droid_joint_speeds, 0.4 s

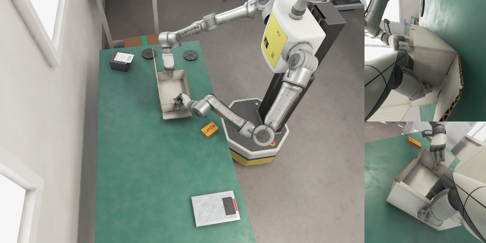R joints 45 33 -35 85 83 -75 -49, 665 -121 49, 2 7 -100, 3 100 7, 2, tips 16 35 134, 19 55 132, 7 50 66, -11 46 60. L joints 29 41 -42 106 56 -34 -62, 677 123 45, 72 -15 -67, 10 99 -12, 0, tips 17 -44 134, 18 -56 135, 7 -49 68, -11 -47 60. Torso joints 692. Base. Camera 789 1029 1296, -9 -53 -84, -99 16 1

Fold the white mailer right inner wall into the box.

[0.04, 0.02, -0.05, 0.09, -0.08, -0.04, 0.13, 1.00, 0.005, 0.031, -0.017, 0.006, -0.028, -0.017, 0.000, 0.000, 0.000, 0.000, 0.000, 0.000, 0.00, 0.00, 0.00, 0.01, 0.00, 0.00, 0.00, 1.00, 0.000, 0.000, 0.000, 0.000, 0.000, 0.000, 0.000, 0.000, 0.000, 0.000, 0.000, 0.000, 0.000, 0.000, 0.000, 0.000]
